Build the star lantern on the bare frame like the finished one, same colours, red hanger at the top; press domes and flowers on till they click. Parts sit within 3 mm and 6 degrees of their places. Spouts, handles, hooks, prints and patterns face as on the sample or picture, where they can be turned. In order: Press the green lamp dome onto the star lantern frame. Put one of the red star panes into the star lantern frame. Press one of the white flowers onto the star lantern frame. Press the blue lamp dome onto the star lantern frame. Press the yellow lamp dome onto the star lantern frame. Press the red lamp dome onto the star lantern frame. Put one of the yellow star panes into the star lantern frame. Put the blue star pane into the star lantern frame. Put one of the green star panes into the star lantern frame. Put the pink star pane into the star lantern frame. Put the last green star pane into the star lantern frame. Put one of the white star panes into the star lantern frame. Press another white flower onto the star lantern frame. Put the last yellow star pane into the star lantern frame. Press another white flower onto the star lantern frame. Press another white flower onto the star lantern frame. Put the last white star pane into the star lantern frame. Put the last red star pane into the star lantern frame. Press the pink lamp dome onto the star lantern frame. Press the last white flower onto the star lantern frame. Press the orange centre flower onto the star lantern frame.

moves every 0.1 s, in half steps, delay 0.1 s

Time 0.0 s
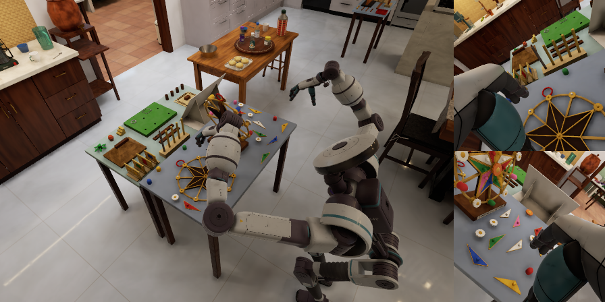C546 R619751603500600499409500542119t521486652i530630654m506630655e720774569 L481751505500600500591500458119t522514652i530370654m506370654e490731384

hold
B501502499
B505506496
B510512491
B515518486
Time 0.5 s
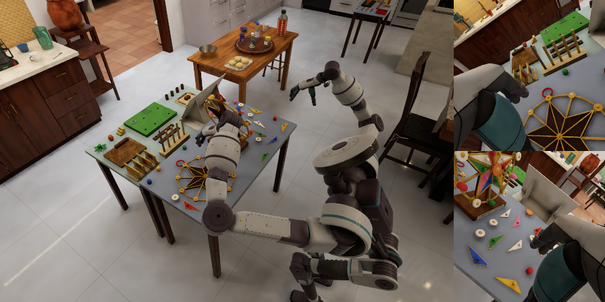C546 R619751602500600499410500543119t521486652i530630654m506630655e720774567 L481751506500600500590500457119t522514652i530370654m506370654e487731385

B520524482
B524528478
B527532475
B529535473
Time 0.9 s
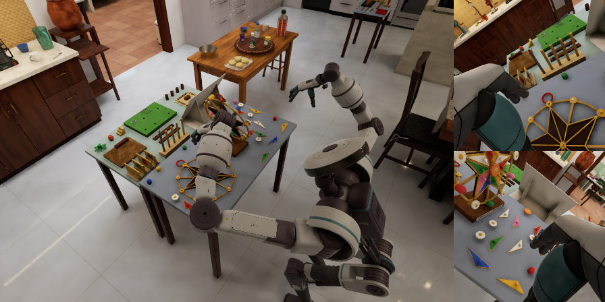C546 R617751598500600499413500549119t521486652i530630654m506630655e715774557 L473751510500600500587500451119t522514652i530370654m506370654e473731388

B531537472
B532537472
B531536472
B530535473
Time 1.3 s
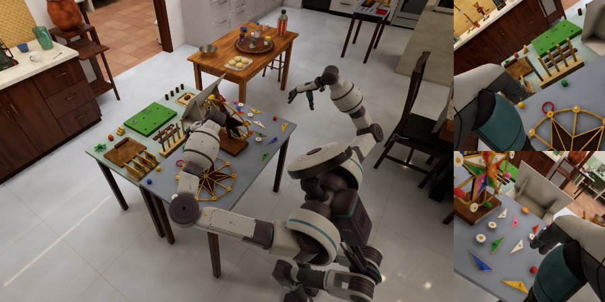C546 R613750592500600499417500555119t521486652i530630654m506630655e709774543 L463751516500600500583500445119t522514652i530370654m506370654e453731395

B528533475
B525529478
B521525481
B516520484
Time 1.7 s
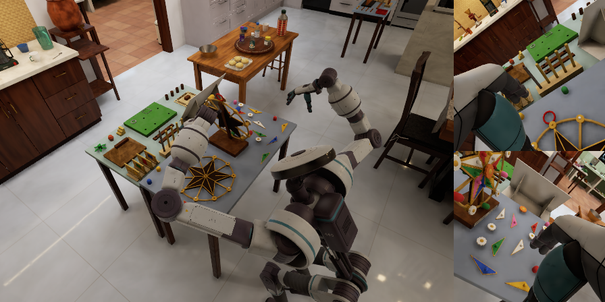C546 R610750588500600499421500561119t521486652i530630654m506630655e702774533 L455752522500600500579500439119t522514652i530370654m506370654e438731401

B512514489
B507508494
hold
hold
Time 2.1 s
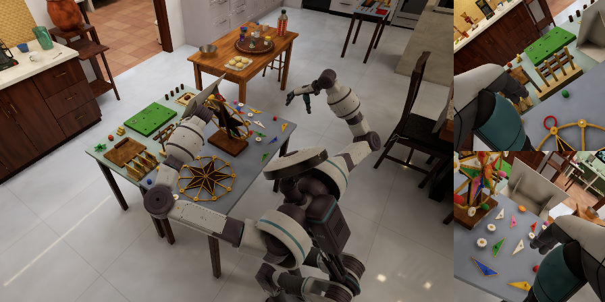C546 R609751586500600499422500563119t521486652i530630654m506630655e700774529 L452752524500600500578500438119t522514652i530370654m506370654e433731404

hold
hold
hold
hold
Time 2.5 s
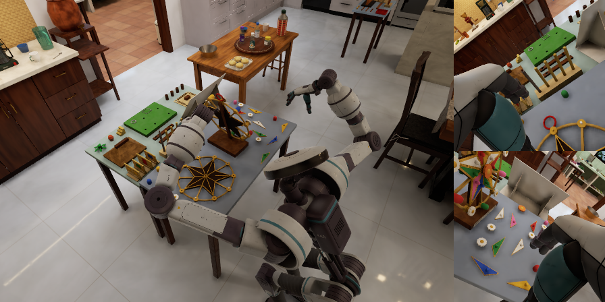C546 R610751586500600499422500562119t521486652i530630654m506630655e700774529 L453751524500600500578500438119t522514652i530370654m506370654e433731404

hold
Li501500500
Li502500500m501500500
Li503500500m503500500
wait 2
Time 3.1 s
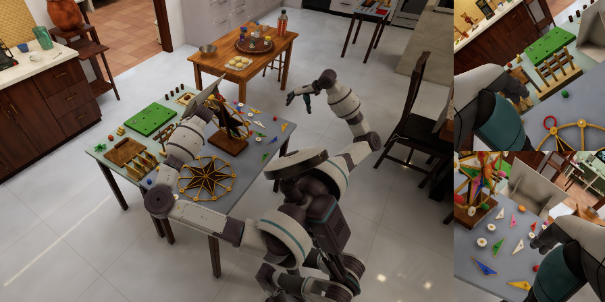C546 R609751586500600499422500562119t521486652i530630654m506630655e700774529 L453751524500600500578500438119t522514652i532371654m508370654e433731404

hold
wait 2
L492516515500502500500t500497501i501506501m500503500
L484534532500506500500t500494501i501509501m500507500
L475558549500508500500t500491501i500511500m500509500
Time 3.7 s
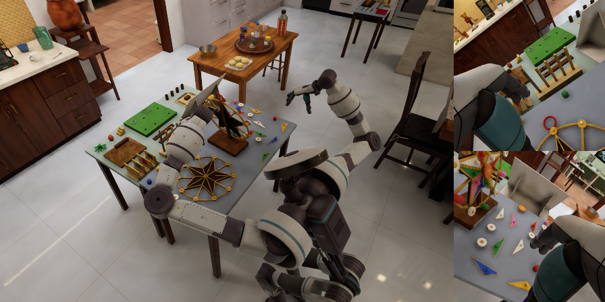C546 R610750586500600499422500562119t521486652i530630654m506630655e700774529 L452753526500600500578500437119t522512652i534375655m509372654e433733405

L469572559501510502500t500490500i500510500m500510500
L467580564503510503500t500490500i500510500m500510500e504542528
L467580566503510503500t500490500i500510500m500511500e506540527
L465578567505512503500t500490500i500510500m500511500e509538531
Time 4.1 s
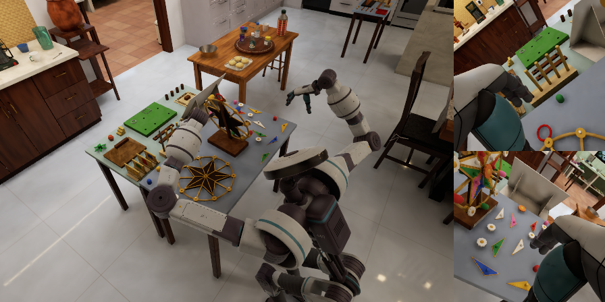C546 R609751587500600499422500562119t521486652i530630654m506630655e700774530 L446768538499600500573501432092t522499653i534389655m509385654e434741411

L466576568505512503500t500489500i500510500m500511500
L464578569503512503500t500489500i500510500m500511500
L464582569502512501500t500489500i500511500m500511500
L465580571502510501500t500490500i500510500m500510500
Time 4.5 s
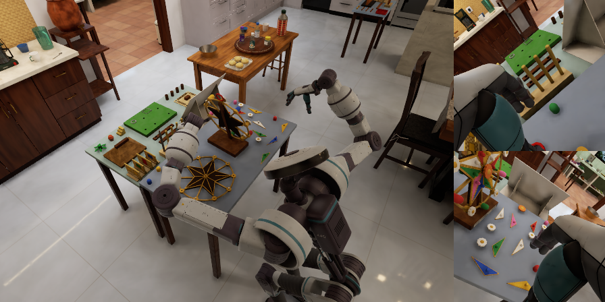C546 R609751586500600499422500562119t521486652i530630654m506630655e700773529 L438783552498600501567502426064t522486653i534402655m509399654e437749419

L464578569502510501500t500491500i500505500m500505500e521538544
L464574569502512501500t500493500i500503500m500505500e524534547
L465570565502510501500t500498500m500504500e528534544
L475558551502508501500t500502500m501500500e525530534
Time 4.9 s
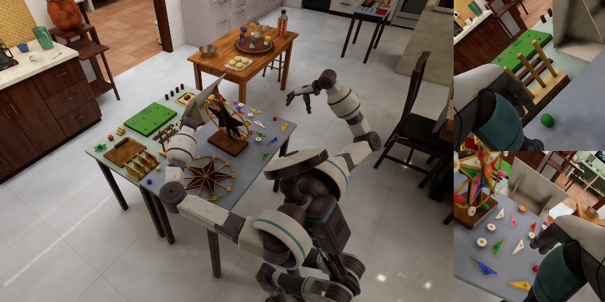C546 R609751586500600499422500562119t521486652i530630654m506630655e700774529 L431799566498600502561502421046t522475653i534410655m509408654e442757430

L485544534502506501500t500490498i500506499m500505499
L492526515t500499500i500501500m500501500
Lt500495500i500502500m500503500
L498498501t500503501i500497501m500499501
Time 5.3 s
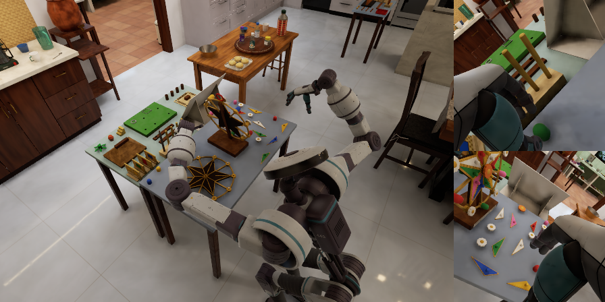C546 R609751587500600499422500562119t521486652i530630654m506630655e700773529 L428807572498600502558503419039t522471653i534413654m509411654e445760433

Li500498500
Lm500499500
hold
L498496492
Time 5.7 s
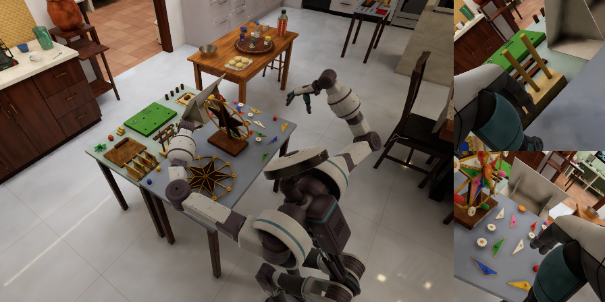C546 R609751586500600499422500562119t521486652i530630654m506630655e700773529 L428807572498600503558503419042t522473653i534411655m509411655e445760433

L496490478
L491488461
L486490446502502499500
L484500444
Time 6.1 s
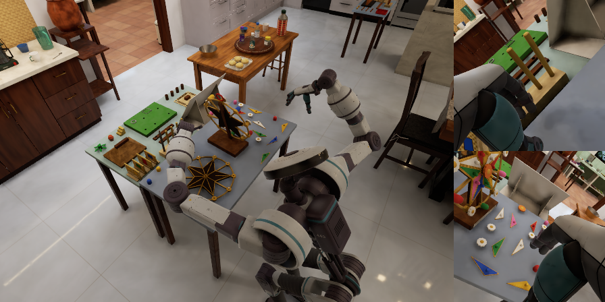C546 R609751587500600499422500562119t521486652i530630654m506630655e700773529 L427805566497600503558504419042t522473653i534411654m509411655e441760426

L488510458e477504457
L495516476
hold
hold
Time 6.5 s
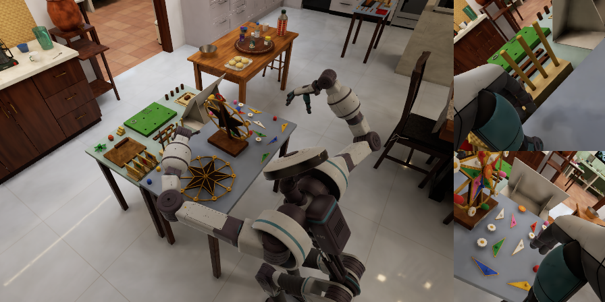C546 R609751586500600499422500562119t521486652i530630654m506630655e700774529 L425807559498600504558504418042t522473653i534411654m509411655e437761419

hold
hold
L498496494500492500500
L497492490500484500500
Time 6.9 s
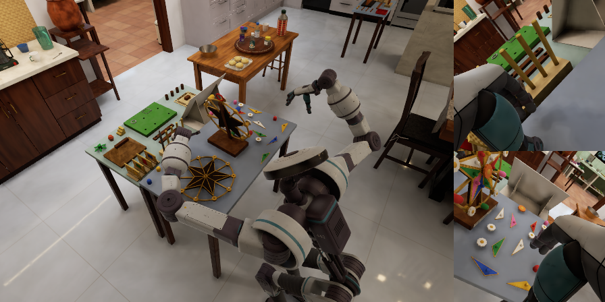C546 R609751586500600499422500562119t521486652i530630654m506630655e700774529 L425807559498600504558504419042t522473653i534411654m509411655e437761420

L495490485500474500500
L495492483500468500500
L494496481498464501500
L496498480498464501500e504490507
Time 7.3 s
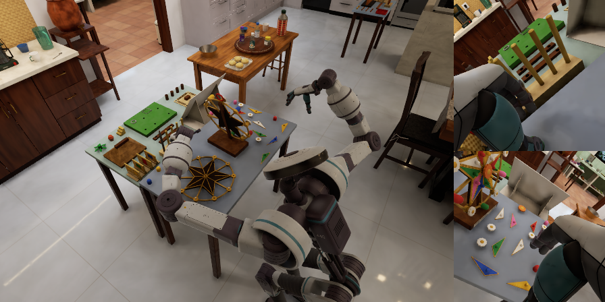C546 R609751586500600499422500562119t521486652i530630654m506630655e700774529 L424805555498600503572504431042t522473653i534411654m509411655e437760420

L494500481498464501500e505488509
L494500481500466500500e504490513
L496508487500472500500
L499512490500480500500
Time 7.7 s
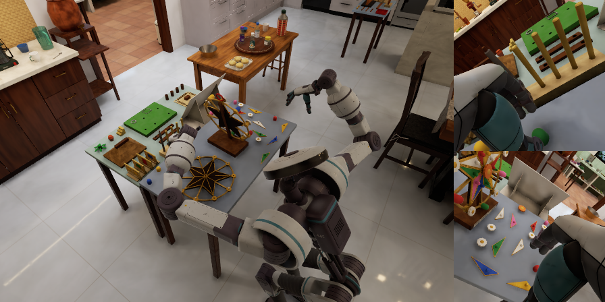C546 R609751586500600499422500562119t521486652i530630654m506630655e700774529 L422805551497600503587504451042t522473653i534411654m509411655e438759421

L501510496498490501500
L499504498
hold
hold
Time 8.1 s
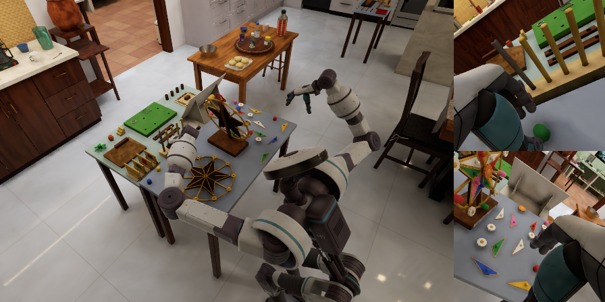C546 R609751586500600499422500562119t521486652i530630654m506630655e700774529 L422807550497600502590504457042t522473653i534411654m509411655e438759422

L501516502
L501530504
L501540502
L500534500
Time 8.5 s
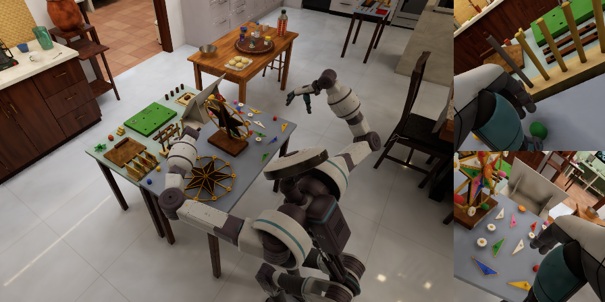C546 R609751586500600499422500562119t521486652i530630654m506630655e700774529 L422811551497600502590504457042t522473653i534411654m509410655e439762422

L499528498
L500520500
L500510500e500498500
hold
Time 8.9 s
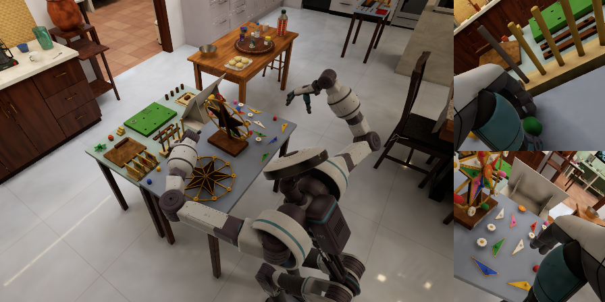C546 R609751586500600499422500562119t521486652i530630654m506630655e700774529 L423816551497600502590503457042t522473653i534411654m509411655e439764422

hold
L500500500t500498500i500501500m500502500
Lt500494500i500505500m500505500
Lm500505500
Lt500495500i500505500m500505500
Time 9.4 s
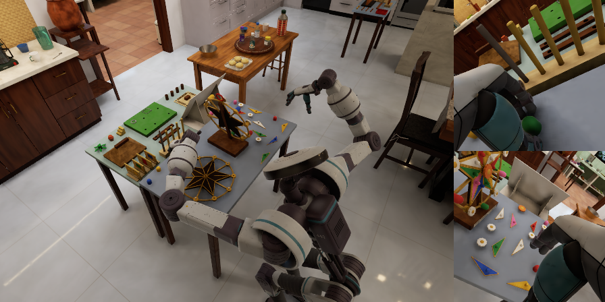C546 R609751586500600499422500562119t521486652i530630654m506630655e700774529 L422816551497600502590504457035t522470653i534414655m509414655e439764422

Lt500496500i500505500m500505500
Lt499496500i500505500m500505500
Lt499496500i500505500m500505500
Lt500496500i500505500m500505500
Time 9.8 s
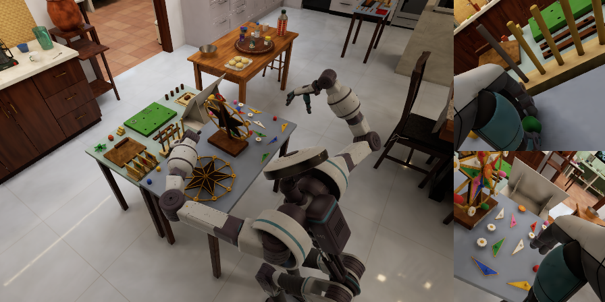C546 R609751586500600499422500562119t521486652i530630654m506630655e700774529 L422816551497600502590504457024t521464653i534420655m509420655e439764422

Lt500500499i500502500m500505500
Lt501494498i500502499m500502499
Lt502482495i499506498m500506497
Lt502478494i499508497m500507496
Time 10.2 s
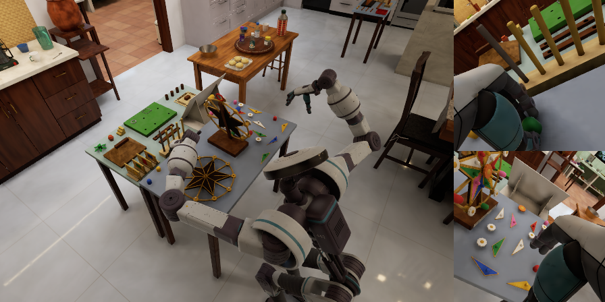C546 R609751586500600499422500562119t521486652i530630654m506630655e700774529 L422816551497600502590504457021t521464653i534422654m509423655e439764422

Lt501481494i498509497m499508496
Li498510497m499509496
Lt501481494
hold
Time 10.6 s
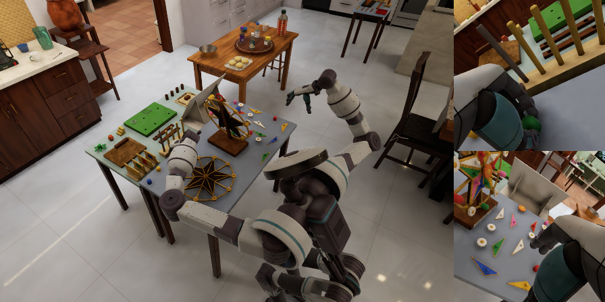C546 R609751586500600499422500562119t521486652i530630654m506630655e700774529 L422816551497600502590504457018t521461653i534422654m508423654e439764422

hold
L500486500t502480494i498511497m500510496
L503470497500502500500t502479494
L518450484500512500500
L537442468500522500500t502478493i499512496m500511496
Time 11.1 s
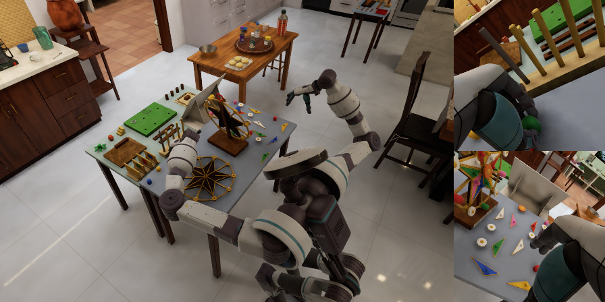C546 R609751587500600499422500562119t521486652i530630654m506630655e700774529 L423812550497600502590504456018t521461653i533422655m509423654e438762420

L553448455500530500500e472476441
L561462446499536498500t502475492i498514496m499512495e471484431
L567476443499540498500t502474491m499513495e473490429
L567484443499540498500e475498430
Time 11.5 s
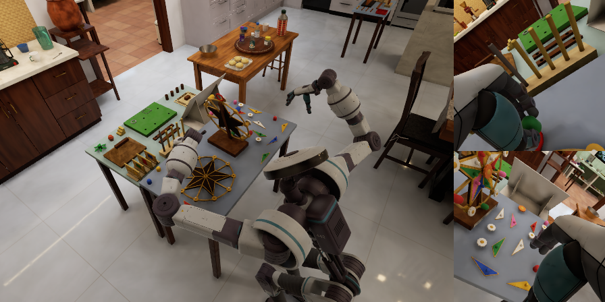C546 R609751586500600499422500562119t521486652i530630654m506630655e700773529 L434802541497600503578504437018t521461653i534422655m509423654e432758407

L568490442499540498500m499513494e478500433
L568494440498540499500e481502435
L568496440498540499500e486504437
L568498440499540496500e488504439
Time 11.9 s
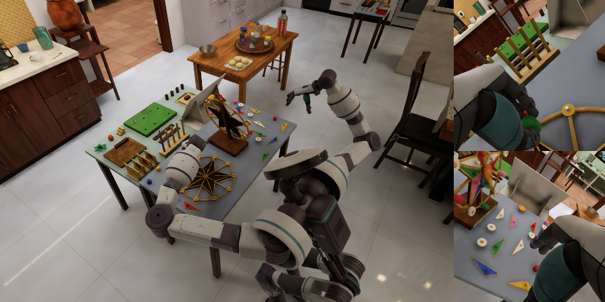C546 R609751586500600499422500562119t521486652i530630654m506630655e700774529 L448800530497600503557505418018t521461653i534423655m508423654e429758394

L568500440499540496500e489504441
L570502440499542498500e490506445
L570502442499542498500e493506448
L568500442499540498500e493504450
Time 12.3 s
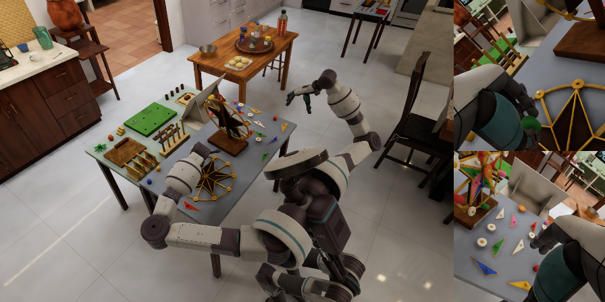C546 R609751586500600499422500562119t521486652i530630654m506630655e700774529 L462800518498600504531505405018t521461653i534423655m508423654e427759383

L568502440497540497500e495504454
L570504440497540497500e495504456
L568502442499540498500e499502461
L568504442499540498500e499504463
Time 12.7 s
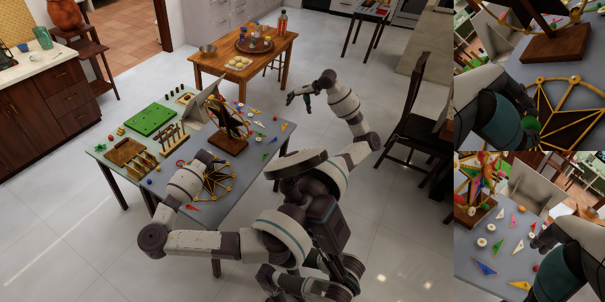C546 R609751586500600499422500562119t521486652i530630654m506630655e700774529 L476800506499600504504504400018t521461653i534423655m508423654e426760374

L568502442498540499500e499504469
L568504442498540499500e497504470
L568506442499540498500e501506475
L565512445499540496500e501510477
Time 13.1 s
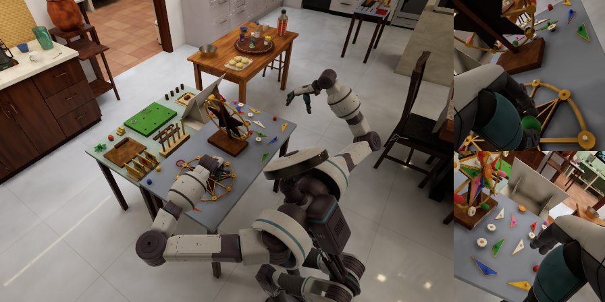C546 R609751586500600499422500562119t521486652i530630654m506630655e700774529 L490801494499600504476504403018t521461653i534423655m508423654e426761368

L553522455497532497500
L540532467498524499500
L523536481
L508532493499506498500
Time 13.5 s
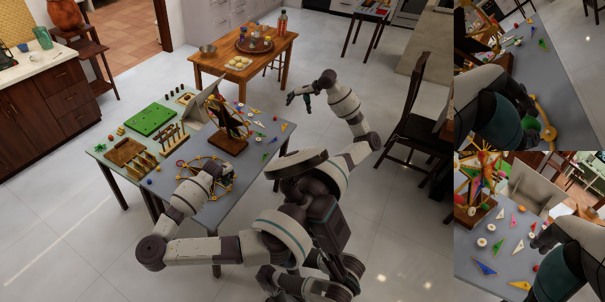C546 R609751586500600499422500562119t521486652i530630654m506630655e700773529 L500805486501600504457504410018t521461653i534423655m508423654e426764365

L502520499
L500508500
hold
hold
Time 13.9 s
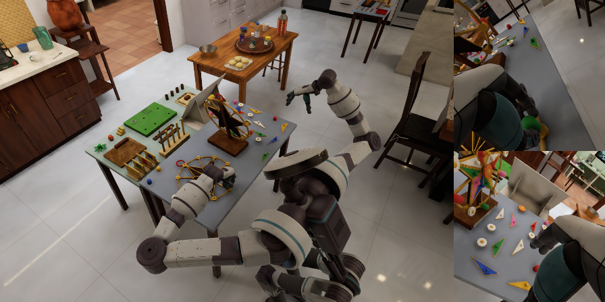C546 R609751586500600499422500562119t521486652i530630654m506630655e700773529 L501809485502600503456504410018t521461653i534423655m508423654e426766365

L499500498
L497502497503498495500
L497506497
L499510496503500497500
L502512499i498514495m500512495
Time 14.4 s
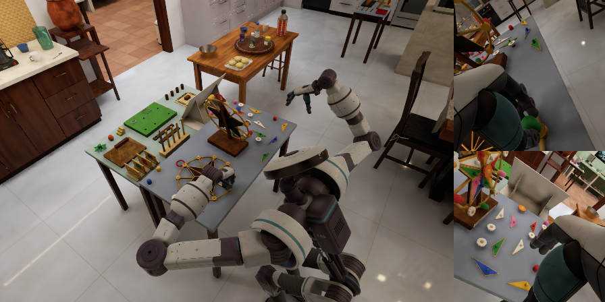C546 R609751586500600499422500562119t521486652i530630654m506630655e700773529 L500809485504600505456506410018t521461653i534423655m508423654e427767362

L502512501
L501512502
L500512500
L499512498
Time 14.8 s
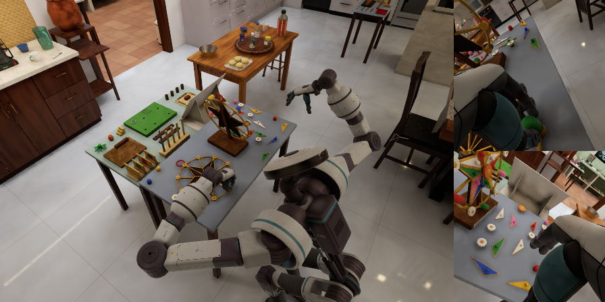C546 R609751586500600499422500562119t521486652i530630654m506630655e700773529 L501812485504600505456507410018t521461653i534423654m509423654e427769362

L500512500
L500512500
L498518501
L498522501
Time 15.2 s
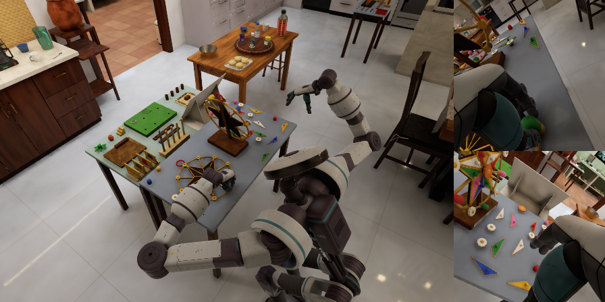C546 R610750586500600499422500562119t521486652i530630654m506630655e700773529 L501813485504600506456507410017t521461653i534423654m509423654e427770362

L498526501e500504500
L498528499
L498532499
R497502503 L499502502
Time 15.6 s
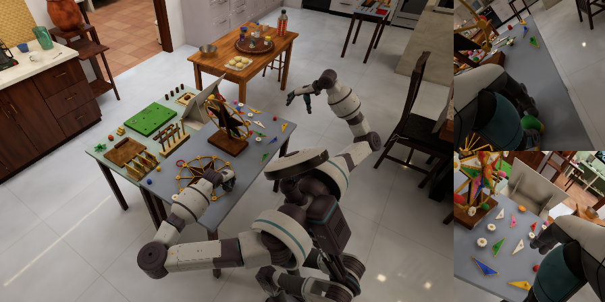C546 R610750586500600499422500562119t521486652i530630654m506630655e700774529 L501814485504600506456507410017t521460652i535423654m509423654e427769362

L499500502
hold
Lt503474491i497512496
hold
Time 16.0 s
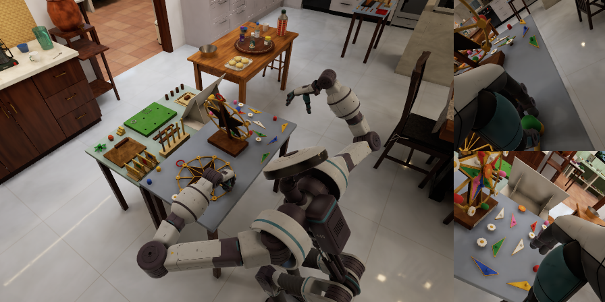C546 R609751586500600499422500562119t521486652i530630654m506630655e700774529 L501813485504600505456507410017t521460653i535423654m509423654e427769362

hold
Lt501487496i499507498m500506498
Lt499500500i501500500m500501500
Lt500501500m500499500
L499502498i500499500
Lt500500499i499499500m500499500
Lt500501500i499499500m500499500
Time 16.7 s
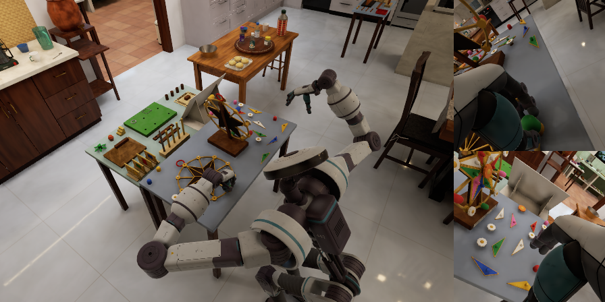C546 R609751586500600499422500562119t521486652i530630654m506630655e700774529 L501813485504600506456507410021t521462653i535420655m509421654e427769362

L500502500t500505500i499495500m500495500
Lt500508501i499492500m500492500
hold
Lt500503500i499498500m500497500
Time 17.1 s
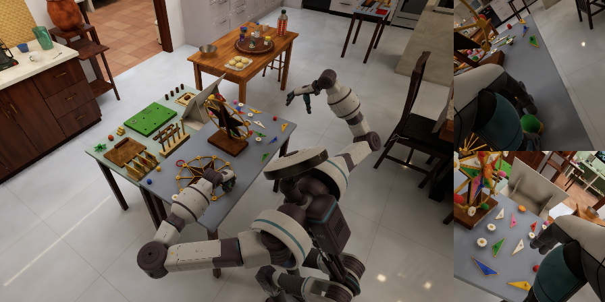C546 R609751586500600499422500562119t521486652i530630654m506630655e700774529 L501814485504600506456507410036t521469653i534413655m509413654e427769362

Lm501500500
Li500501500m500501500
L500492500m500501500
L500480500
L495466497t500498500i500504500m500503500
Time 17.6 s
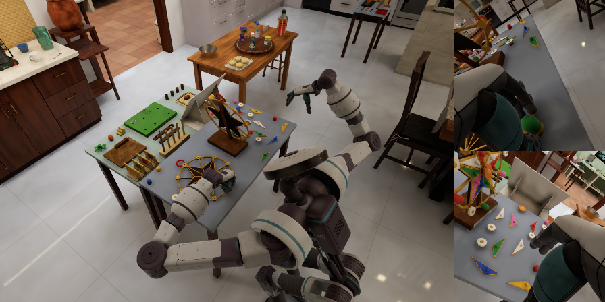C546 R609751586500600499422500562119t521486652i530630654m506630655e700774529 L501812485504600506456507410036t521470653i534414655m509414654e427768362

L483454492498502501500t500496500i500506500m500505500
L459456481498506501500m500505500
L428474467498510501500t500497501
L405492455498512501500t500499500i500502500e508486422
